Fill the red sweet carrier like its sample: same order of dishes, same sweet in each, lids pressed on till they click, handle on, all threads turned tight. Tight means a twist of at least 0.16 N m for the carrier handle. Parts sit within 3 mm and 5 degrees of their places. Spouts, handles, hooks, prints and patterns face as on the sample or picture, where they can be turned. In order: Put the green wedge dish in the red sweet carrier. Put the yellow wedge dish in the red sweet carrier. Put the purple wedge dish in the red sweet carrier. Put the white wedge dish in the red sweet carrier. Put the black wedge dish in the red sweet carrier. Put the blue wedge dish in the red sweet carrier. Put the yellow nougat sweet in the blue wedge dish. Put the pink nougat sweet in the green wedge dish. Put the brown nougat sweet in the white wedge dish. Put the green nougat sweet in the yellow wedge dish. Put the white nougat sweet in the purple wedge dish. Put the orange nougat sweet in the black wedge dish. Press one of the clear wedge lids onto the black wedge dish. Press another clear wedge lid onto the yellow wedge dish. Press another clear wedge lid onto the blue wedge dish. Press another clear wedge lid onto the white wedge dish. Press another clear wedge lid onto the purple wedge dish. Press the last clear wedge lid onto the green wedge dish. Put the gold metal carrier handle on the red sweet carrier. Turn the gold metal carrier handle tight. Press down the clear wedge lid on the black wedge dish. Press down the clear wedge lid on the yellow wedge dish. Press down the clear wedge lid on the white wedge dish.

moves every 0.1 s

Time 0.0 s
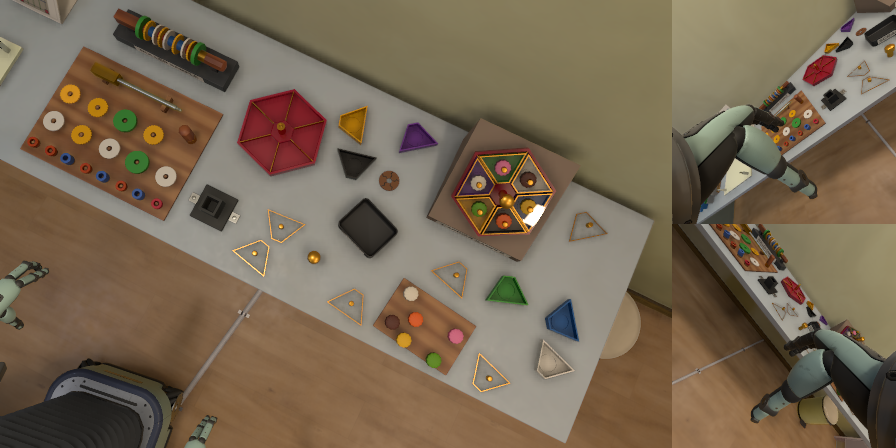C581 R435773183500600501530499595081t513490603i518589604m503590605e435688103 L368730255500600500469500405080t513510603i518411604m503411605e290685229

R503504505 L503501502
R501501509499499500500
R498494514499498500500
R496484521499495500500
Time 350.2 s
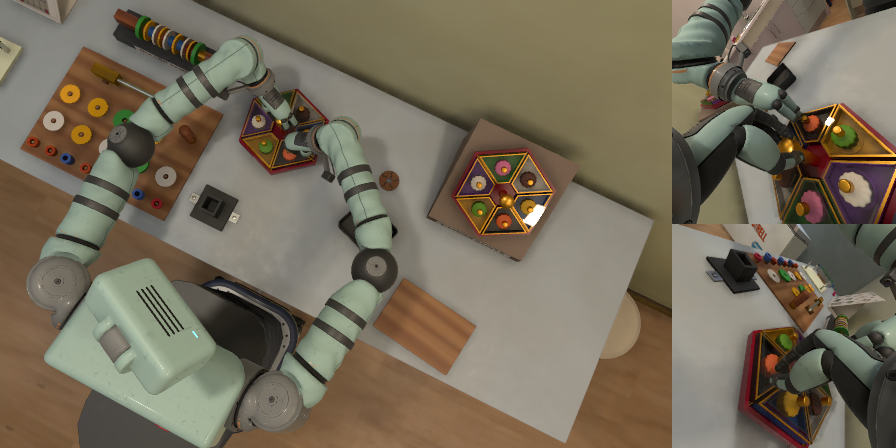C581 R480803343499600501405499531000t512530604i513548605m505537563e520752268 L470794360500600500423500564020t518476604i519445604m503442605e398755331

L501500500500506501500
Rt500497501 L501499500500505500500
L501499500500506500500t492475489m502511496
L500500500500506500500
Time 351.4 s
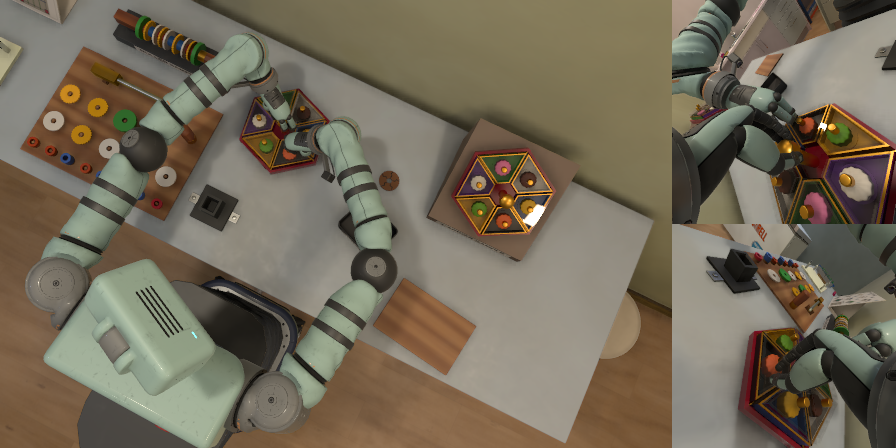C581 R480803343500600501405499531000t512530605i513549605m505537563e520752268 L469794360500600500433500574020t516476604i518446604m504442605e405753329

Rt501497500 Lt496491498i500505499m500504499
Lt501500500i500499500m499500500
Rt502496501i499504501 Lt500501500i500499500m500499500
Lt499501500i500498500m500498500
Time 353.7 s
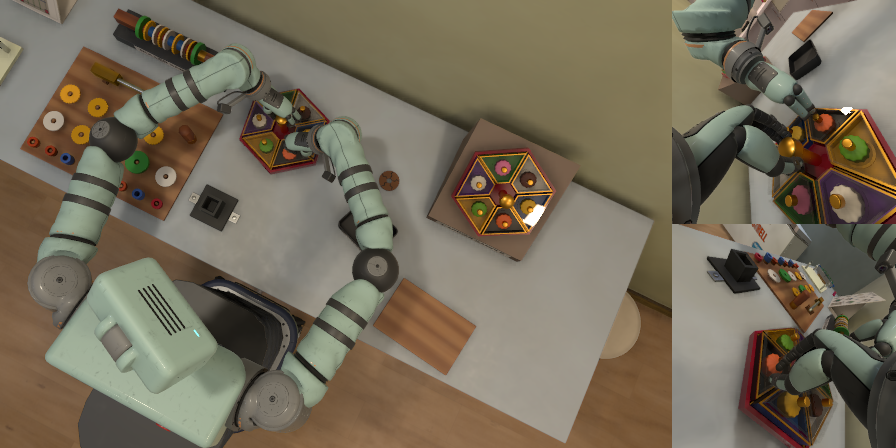C581 R480803343499600501405499531001t513530604i513549605m505537563e521752268 L471793360500600500407500536028t513482605i518441606m504442606e388756334

Rt501498501 Lt500499500i500502500m500501500
Ri499504502 Lt501487497i500508498m500505498
Lt502476493i500514495m501509497
Li499515495
Rt501498501i499504501 L500499500500502500500m500509497
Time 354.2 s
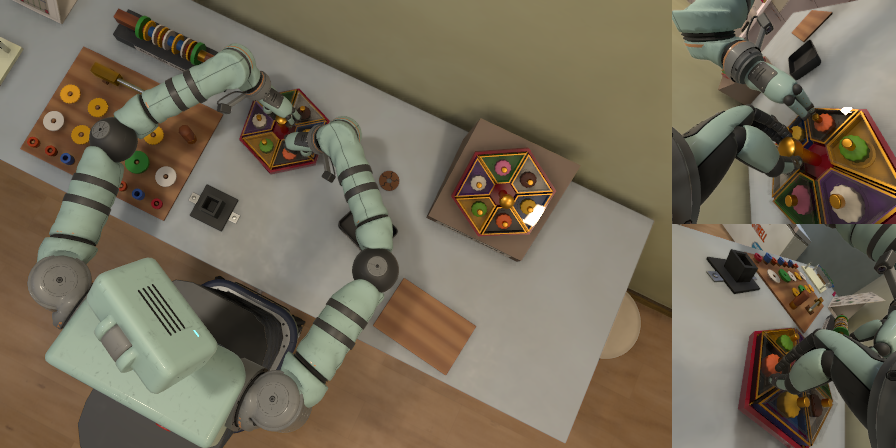C581 R480803343499600501405499531000t513529604i513548606m505537563e521752268 L471793360500600500407500536024t513479604i518443605m504442605e388756334

L500499500500508500500
L500499500500515500500
L499499500500517500500
Rt501498501 L499499500500515500500
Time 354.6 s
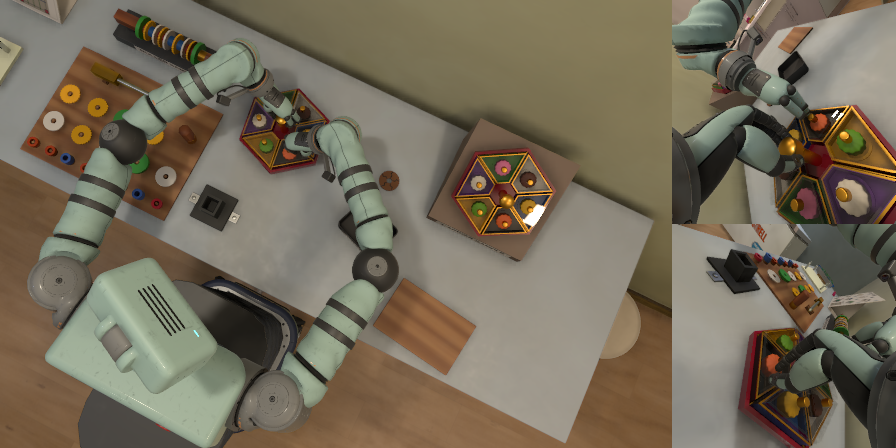C581 R480803343499600501405499531000t513530605i513549606m505537563e521752268 L471793360500600500415500553023t516479604i517442605m502444605e394756333

L499499499500510500500t498476492i500517494m501508497
L499499499500507500500t497474490i500520493m501509496
L499499499500506500500t496471488i500521492m501509496
L499499499500506500500
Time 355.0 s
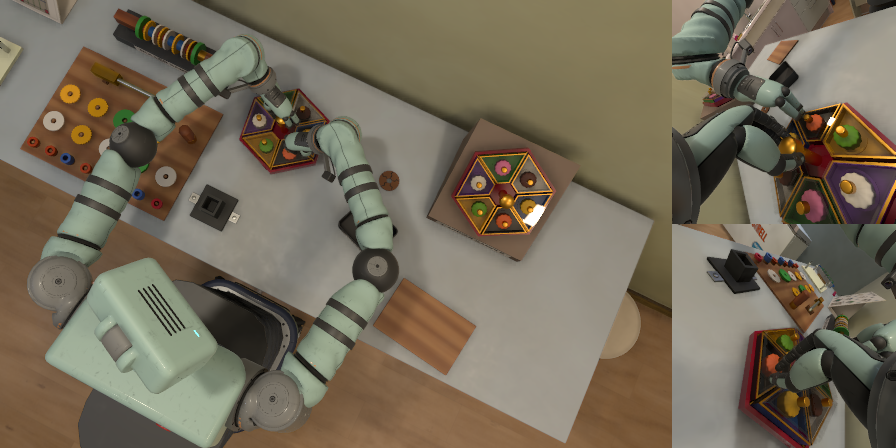C581 R480803343500600501405499531000t513530605i513549606m505537563e521752268 L471793360500600500422500563022t517478604i516443605m502444605e399755331

L499499499500506500500t495472489m502510496
L500499499500505500500
L500499499500505501500
L499499499500506500500t492472488
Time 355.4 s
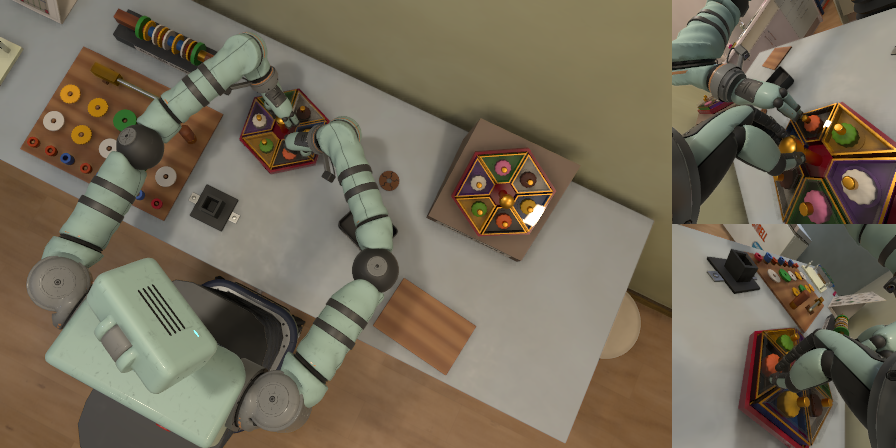C581 R480803343500600501405500531000t513530605i513549606m505537563e521752268 L471793361500600499427500569022t519478604i515442605m503444605e403753329

Rt501497500i499504500 L499499499501506500500
L499499499501505500500
L499499499500504500500t490472488i502522492
Ri499503501
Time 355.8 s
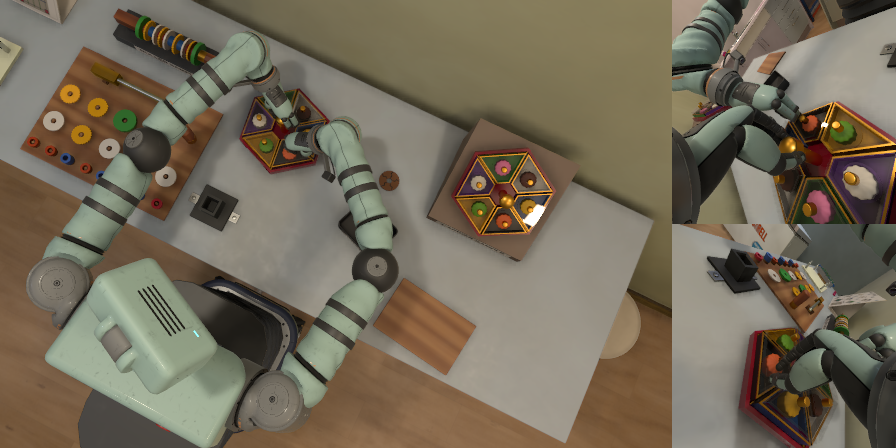C581 R480803343500600501405500531000t513530604i513549605m505537563e521752268 L471793361500600500432500574022t519478604i515443605m503444605e407752328

Lt488472488
hold
Ri499503501 Lt494479493i500516495m501508497
Lt496493498i500505499m500503499
Lt500501500i500499500m500499500
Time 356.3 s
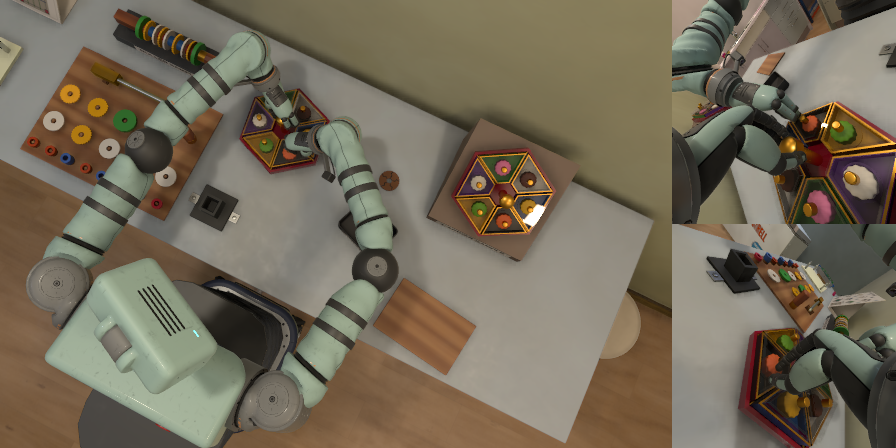C581 R480803343499600501405499531001t513530604i513549605m505537563e521752268 L471793361500600500433500574023t520479604i517442605m503444605e408752327

Lt499501500i500499500
Rt500498501 Lt499502500i500498500m500498500
Lt499502500i500498500m500498500
Ri499503501 Lt498506500i500495500m500494500
Rt500498501 Lt495505500
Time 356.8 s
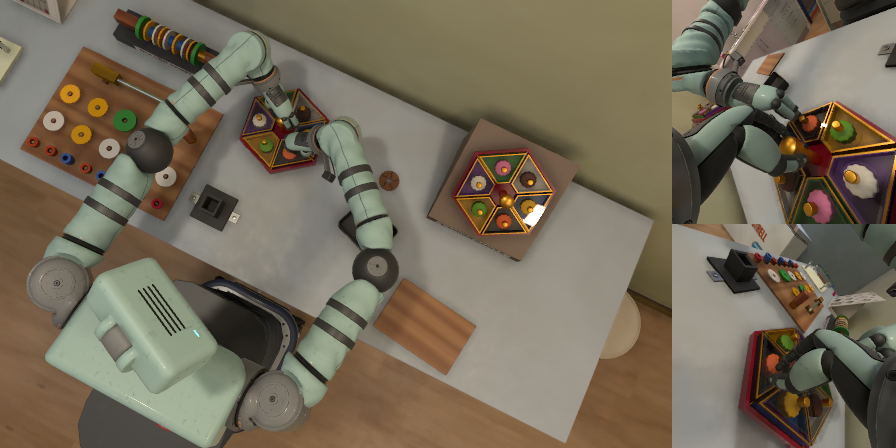C581 R480803343500600501405499531000t513530605i513549605m505537563e521752268 L471793361500600500433500574030t519482604i517438605m503440605e408752327

Lt495503500i500498500m501496500
Lt495501500
hold
hold
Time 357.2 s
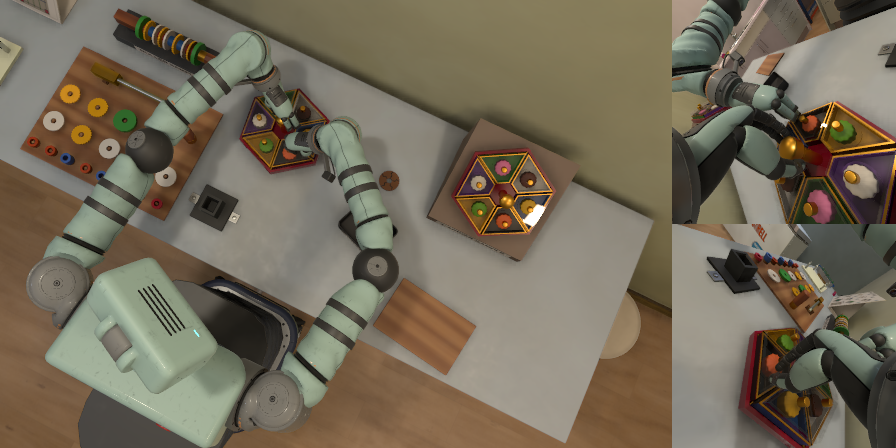C581 R480803343500600501405499531000t513530605i513549606m505537563e521752268 L471793361500600500433500574036t513485604i517436605m504436605e408752327

Rt500498500
hold
L498499498
hold
Ri499503501
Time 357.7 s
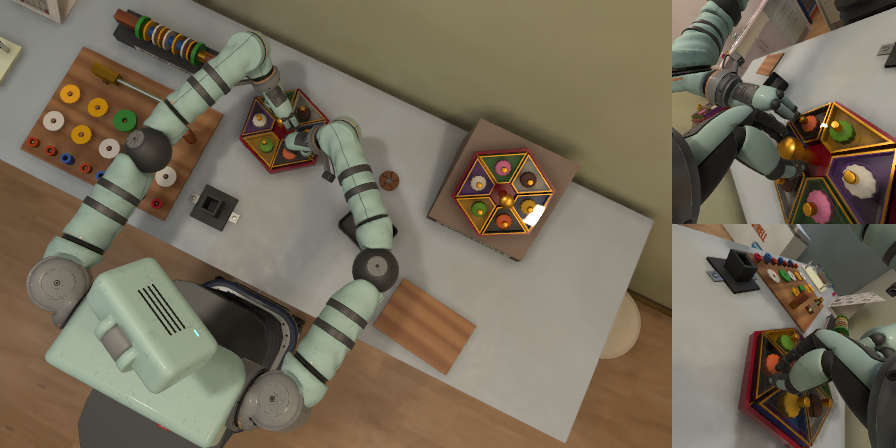C581 R480803343499600501405499531000t513529604i513548605m505537563e521752268 L471793361500600500433500574036t513485604i517436605m504436605e407752328

L499499498
hold
L499500499500497500500
L499500499500487500500
Rt500500501 L499499499500476500500
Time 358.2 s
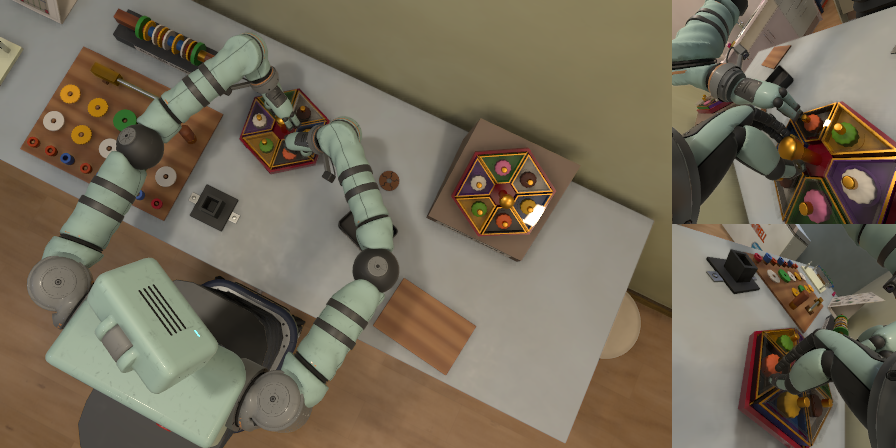C581 R480803343499600501405499531000t513529604i513548606m505537563e521752268 L471794361500600500423499564036t513485604i517436605m504436605e402754330

L498499499499471500500
L499500499499472499500t499497500i501503500m500503500
Rt500499500 L500500499500483499500t499495500i501505500m500505500
Li500505500m500505500
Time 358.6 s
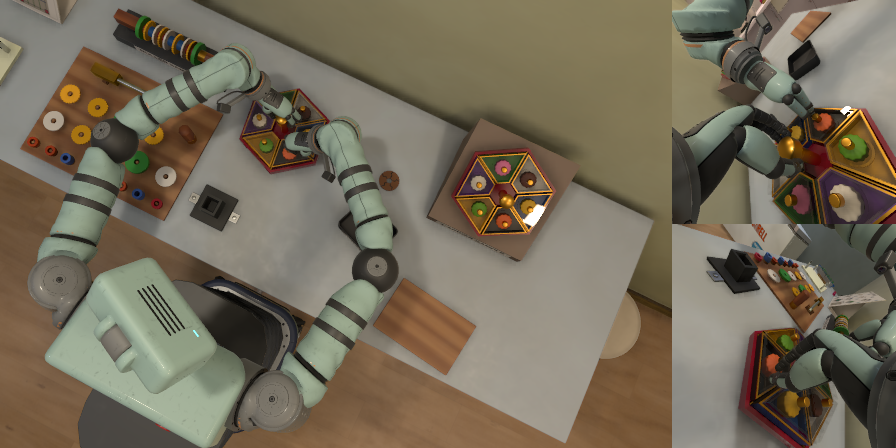C581 R480803343500600501405499531000t513530605i513549606m505537563e521752268 L470794360500600500407500537030t512482604i518440605m504440605e388757334

Lt500496500i500505500m500505500
Lt500496500m500501500
Li500504499m500502499
Lt502485496i499511497m500505498
Ri500503500 Lt503474491i499518494m500510497
L500499500500501500500t503471489i499519493m500510496
L500499500500508500500t503471489i499521493m500512496
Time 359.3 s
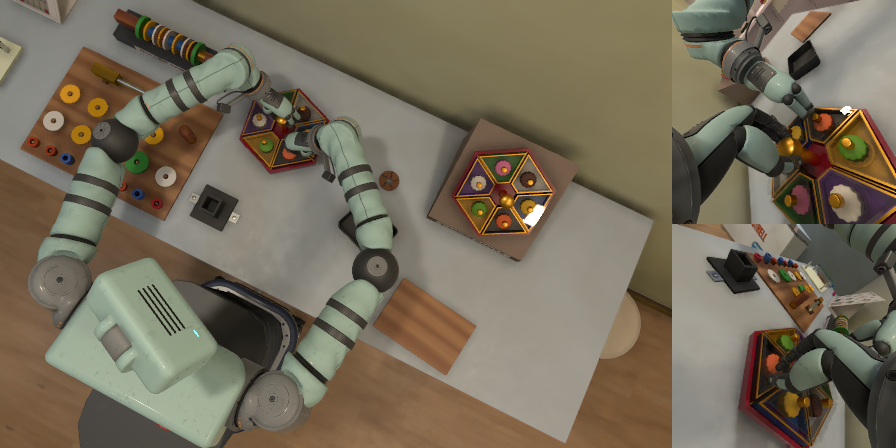C581 R480803343500600501405499531000t513530605i513549605m505537563e521752268 L470794360500600500407500538024t513479604i518443605m503442605e388757334

Rt499499500 L500499500500515500500
L500499500500516500500
L499499499500515500500i500521492
L499499499500511501500
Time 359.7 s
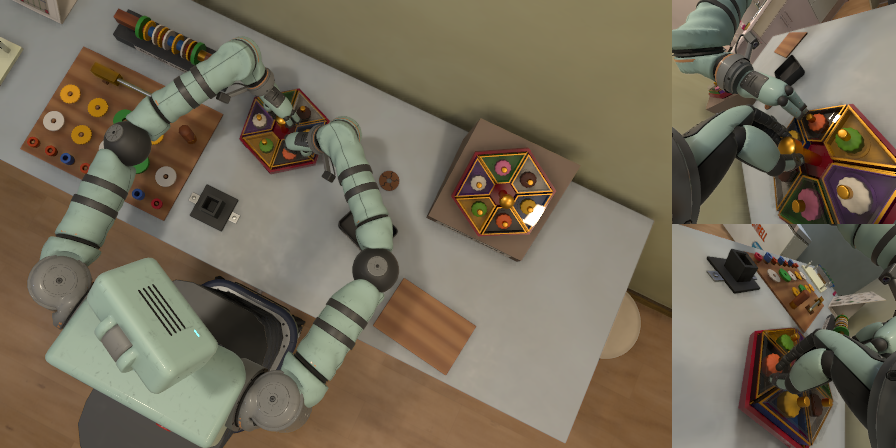C581 R480803343500600501405499531000t513530604i513550605m505537563e521752268 L471794361500600500418501557022t516478604i518443605m502444605e396756332

L500499499500507501500t498472488
L499499499500506500500
Ri499501501 L499499499500505500500t496472489m502509497
L499499499500505500500
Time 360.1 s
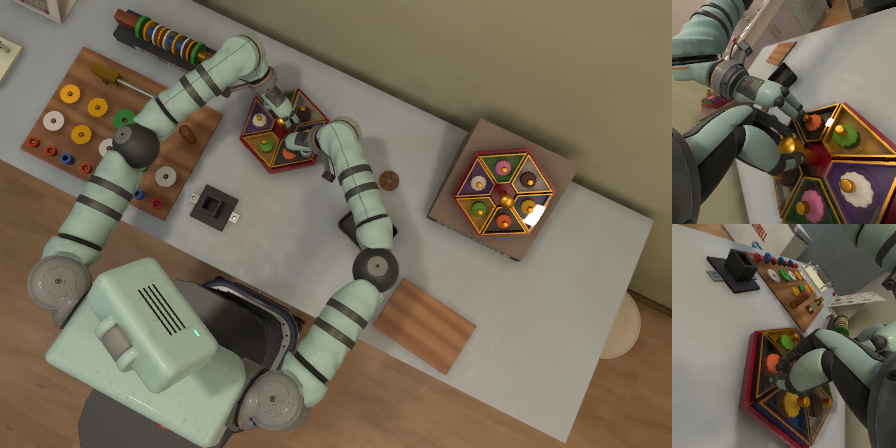C581 R480803343500600501405499531000t513530604i513549605m505537563e521752268 L471794361500600499424500564021t518478604i519443605m502444605e400755330

L499499498500506500500t494472489
L499499498500506500500
L499499499500506500500
L499499499501506500500
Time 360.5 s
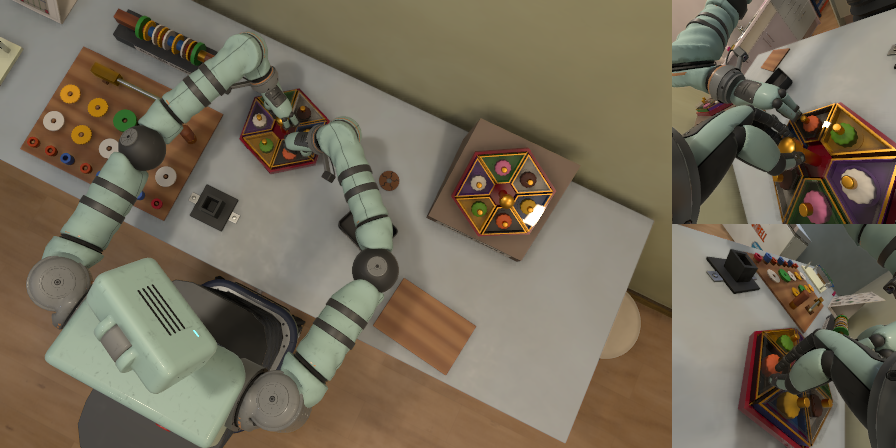C581 R480803343499600501405499531000t513529604i513548606m505537563e521752268 L470794360500600499429501570021t518478604i520444605m503443605e404753329

L500499499501505501500t492473488i497519493m501510496
L500500499500504501500
L499499499500502500500
Rt499500500
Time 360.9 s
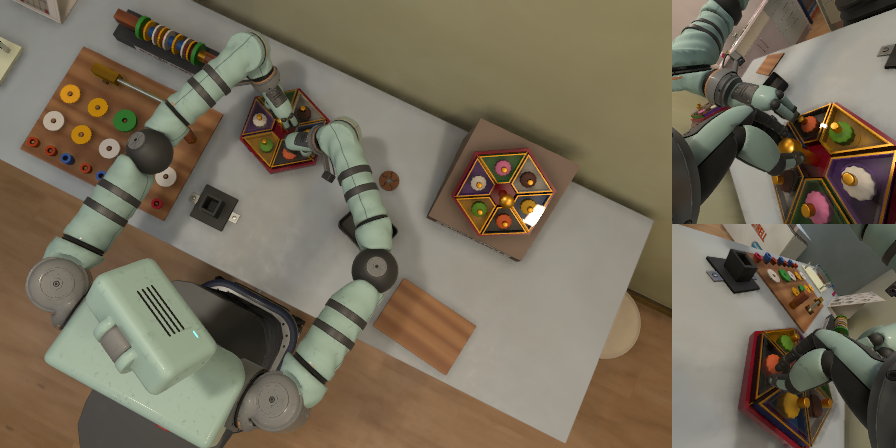C581 R480803343499600501405499531000t513529604i513548606m505537563e521752268 L470794360500600500433500574021t518477604i518444605m502443605e408752327

Lt491473489m502511496
Lt495480493i499515495m501508497
Lt497493498i500505499m501503499
Ri499503500 Lt500501500i500499500m500499500
Li500499500m500499500
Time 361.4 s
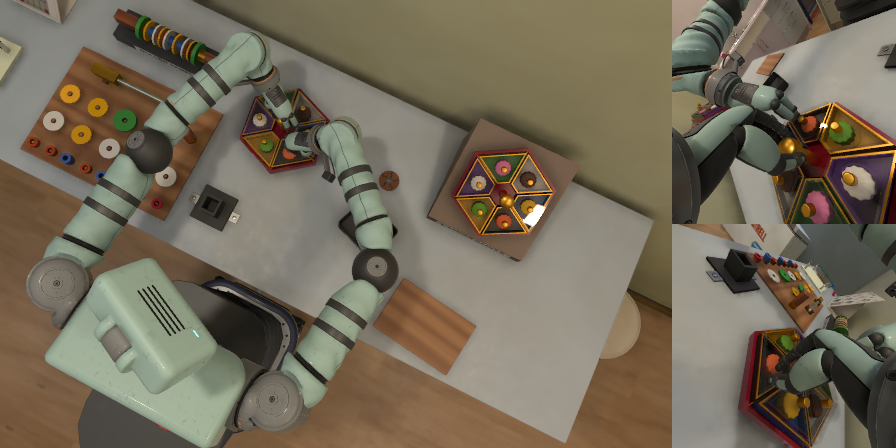C581 R480803343499600501405499531000t513530604i513549605m505537563e521752268 L471794361500600500433500574024t519479604i518442605m502442605e408752327

Rt499501500 Lt499501500i500499500m500498500
Lt499502500i500498500m500498500
Lt498506500i500495500m500494500
Lt496506500i499494500m500496500
Ri499501501 Lt495504500i500497500m501497500
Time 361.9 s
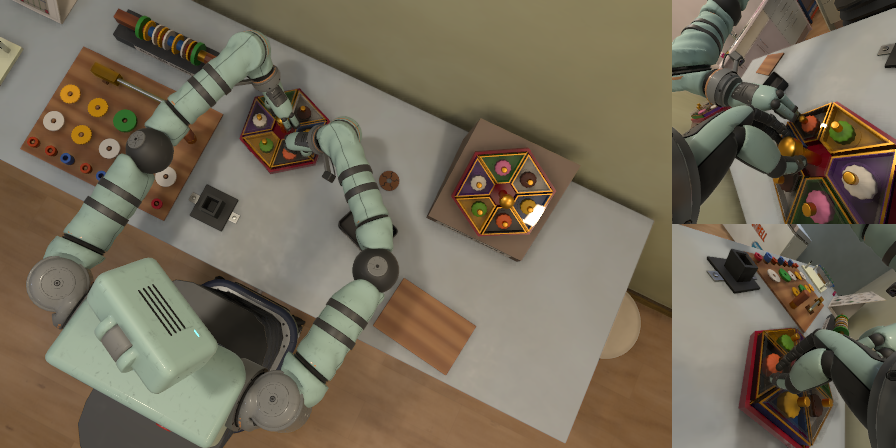C581 R480803343500600501405499531000t513530604i513550605m505537563e521752268 L471794361500600500433500574034t517484604i518437605m502437606e408752327

hold
Rt499500500i500501501 Lt498500500
Rt499500500
hold
Lt499500500
hold
L499500499500498500500
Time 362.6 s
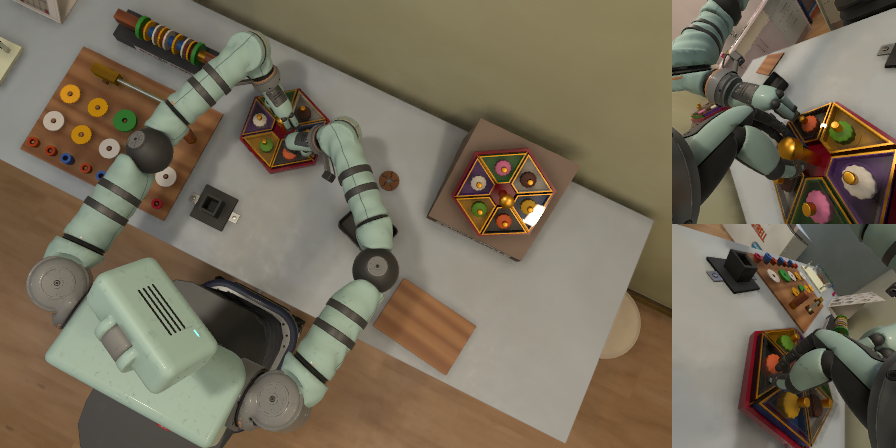C581 R480803343499600501405499531000t513530605i513549606m505537563e521752268 L471793361500600500433500574037t513485604i518436605m503436606e408752327

L499500499500487500500
L499499498500476500500
L498499498500471499500
L499499499500472499500t500498500i500503500m500503500
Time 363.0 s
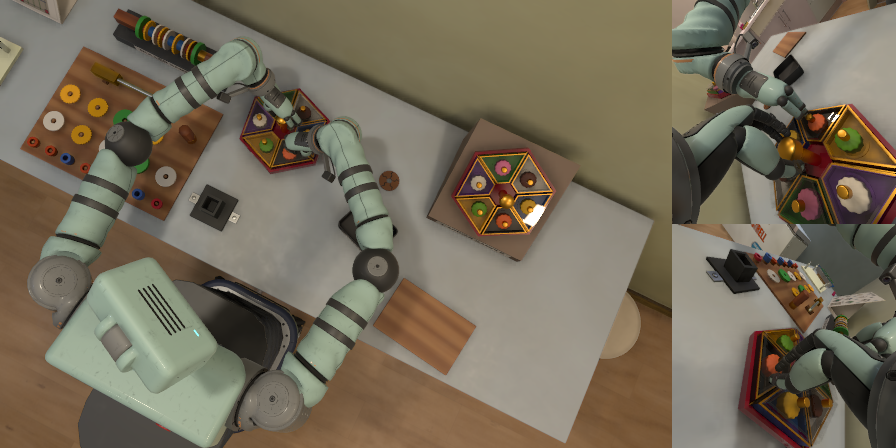C581 R480803343499600501405499531000t513530605i513548606m505537563e521752268 L471794360500600500414500551037t513485604i518436605m503436606e393757333

L500500499500482499500t500495500i500505500m500506500
Li500505500
Lt500496500i500505500m500506500
Lt500496501i500506500m500501500
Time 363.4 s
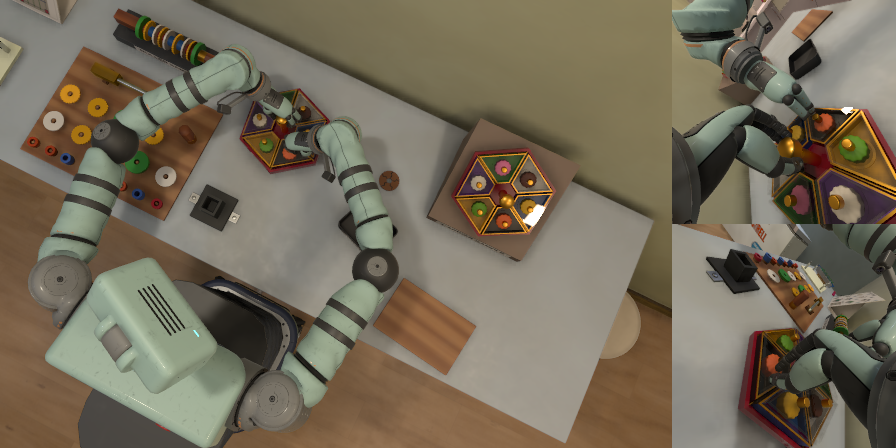C581 R480803343499600501405499531000t513530605i513548606m505537563e521752268 L471794360500600500407500536027t513481605i518442606m503442606e388758334

Ri500502500 Lt500501500i500501500m500501499
Lt501489498i499507498m500505498
Lt502478493i499514495m500509497
L499499500499501500500
Rt499500500 L499499500500508500500t501478493i499514496m501509497
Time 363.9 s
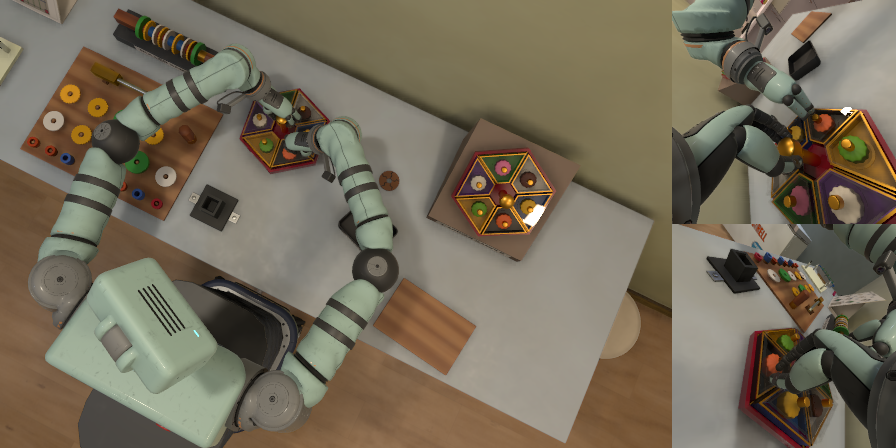C581 R480803343500600501405499531000t513530604i513549605m505537563e521752268 L471794360500600500408501539024t513479604i518443605m503442605e388758334

L500499500500516500500
L500499500500517501500
L500499499500515501500t500477492i500517494m501510497
L499499499500511500500t498474490i500519493
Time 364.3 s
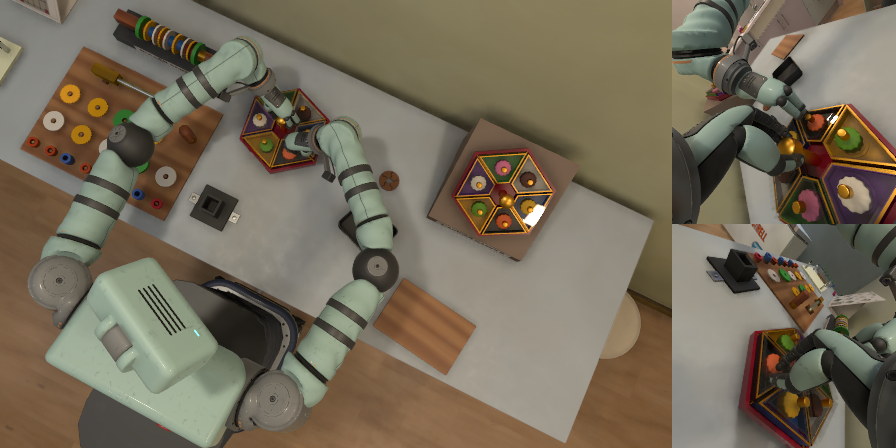C581 R480803343500600501405499531000t513530604i513549605m505537563e521752268 L471794360500600500419500559023t517479604i518444605m503444605e397756332

L499499499500507500500t498471488i499520492m501511496
Ri500500501 L499499499500505500500t497471489
L499499499500505500500t496472489i499520493
L499499499500506500500
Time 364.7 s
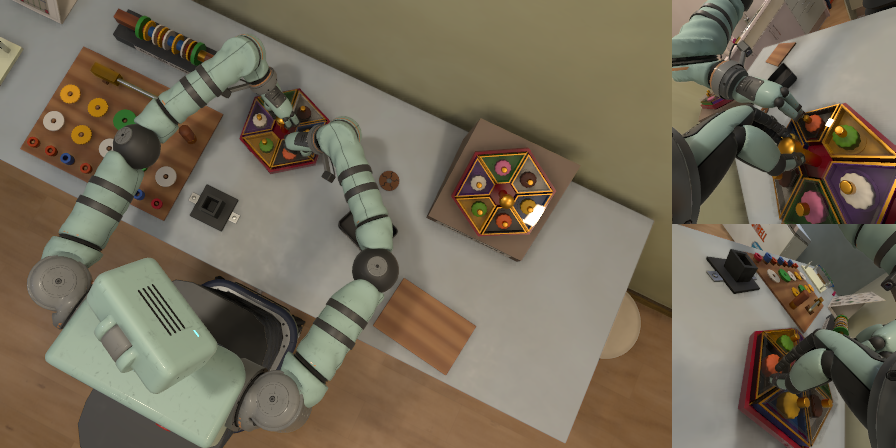C581 R480803343499600501405499531000t512530604i513548606m505537563e521752268 L471794360500600499424501565022t518479604i518444605m503444605e400755330

L499499499501506500500
L499499499501506500500t494472488i499519493
L499499500500505501500
Ri500502500 L500499500500505501500
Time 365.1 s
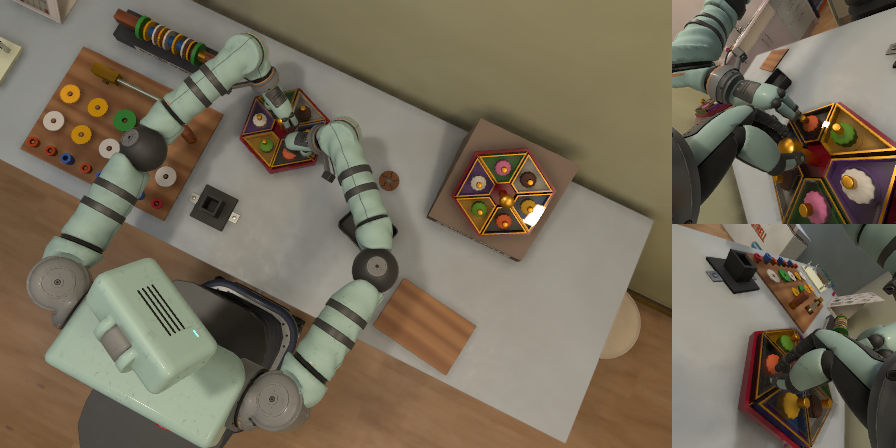C581 R480803343499600501405499531000t512530604i513548606m505537563e521752268 L471794360500600500430500571021t518478604i519444605m503443605e404754329

L499499499500505500500
L499499499500504500500t492473489
hold
hold
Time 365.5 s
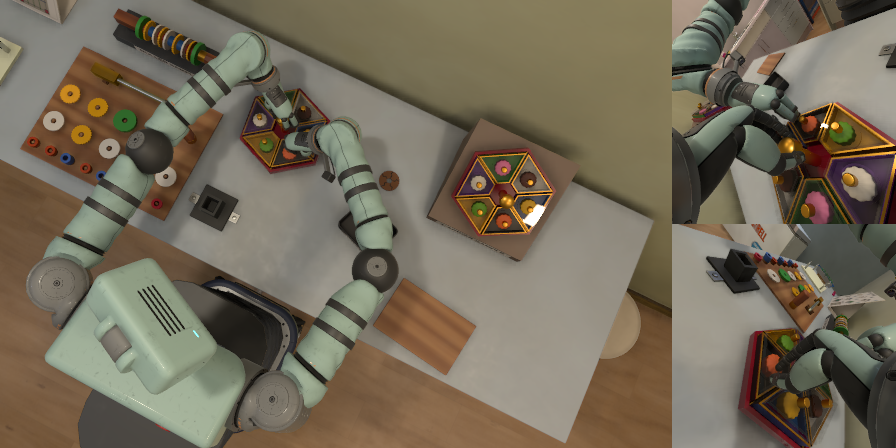C581 R480803343499600501405499531000t512530604i513549605m505537563e521752268 L471794361500600500432500574021t519478604i519444605m503443605e408752327

Lt490473489
Lt495480493i498514495m501509497
Rt500499500 Lt497493498i499505499m500503499
Lt500501500i500499500m500499500
Lt499501500m500499500
Lt499502500i500499500m500498500
Lt499502500i500499500m500498500
Lt498505500i500495500m500495500
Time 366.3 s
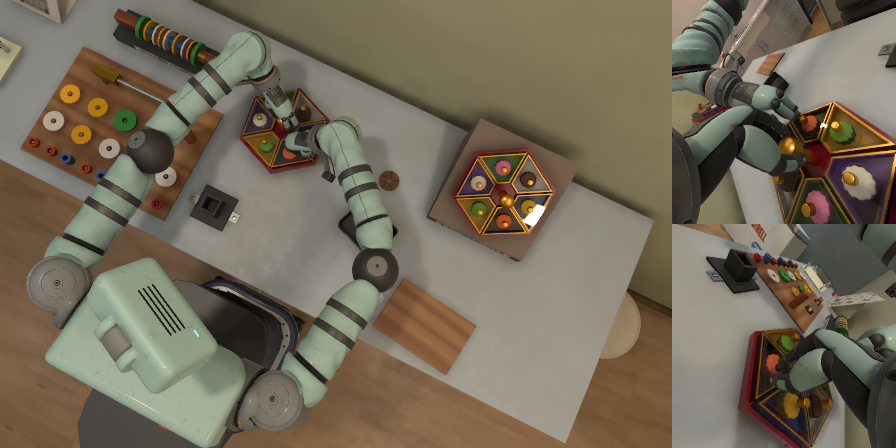C581 R480803343499600501405499531000t512530604i513549605m505537563e521752268 L471794361500600500433500574027t519481604i519441606m503441606e408752327

Lt496505501i499494500m500495500
Lt495504501
Rt501500501 Li499499500m500499500
Lt497500500
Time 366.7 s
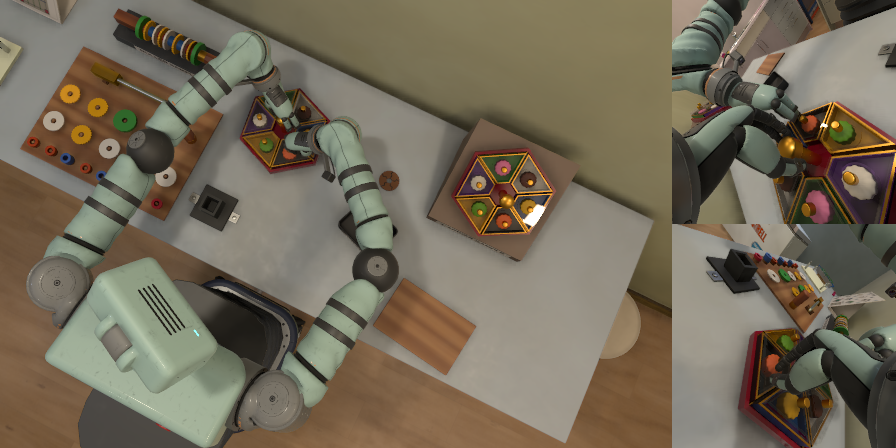C581 R480803343499600501405499531000t513530604i513549605m505537563e521752268 L471794361500600500433500574037t514486605i518436606m503436606e408752327

hold
hold
hold
L499499499500488500500
L499498498501476500500e457513517
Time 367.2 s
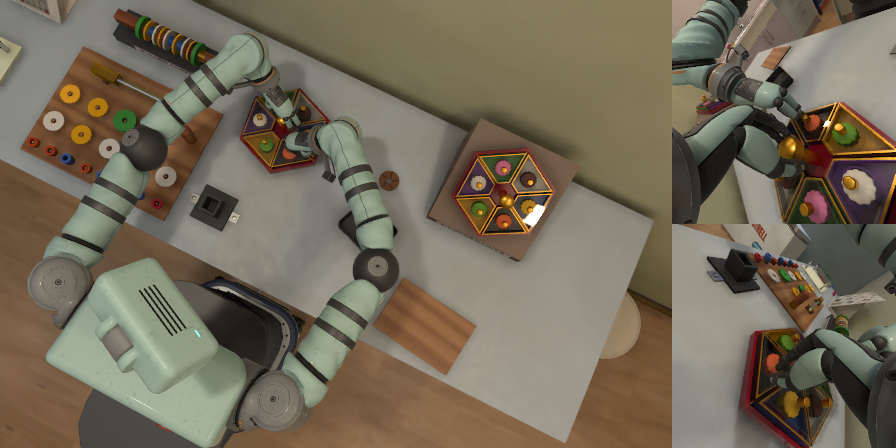C581 R480803343499600501405499531000t513531605i513549605m505537563e521752268 L471794361499600500424499565036t513485605i518437606m503436606e404754329

Rt501498500 L497499498500469500500
Ri499501500 L498499499500465500500
Ri499501500 L500500499500467499500
L500499499500473499500t500497500i500504500m500504500
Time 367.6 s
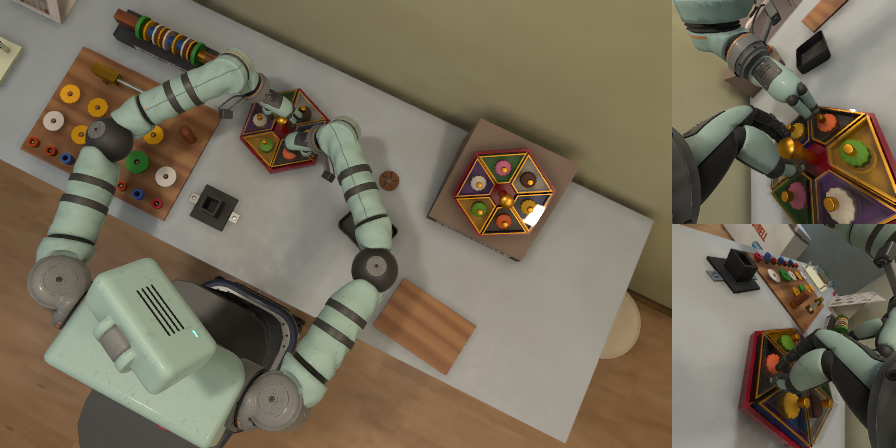C581 R480803343500600501405500531000t513530604i513549605m505537563e520752268 L471794360499600501402499522036t513485605i518437606m503436606e386757334

L500499499499484499500t500494500i500506500m500506500
L500499500i500506500m500506500
L500500500t500495500i500506500m500506500
Li500501500m500500499
Ri499501501 Lt500489497i499508498m501504498
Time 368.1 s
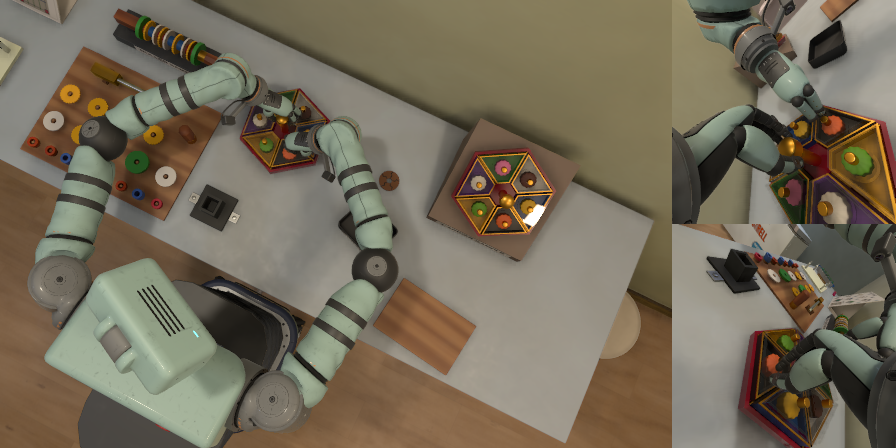C581 R480803343500600501405499531000t512530604i513549605m505537563e520752268 L471793360500600500401500513026t513480605i518441606m503441606e382757335

Lt502477493i499515495m501508497
Lt503470488i499521492m501512496
Rt501499500 L500499500500501500500i499521492
L499499500500508500500t503470488i499521492m500512496
L499499500500516500500t502477492i498516495m500510497
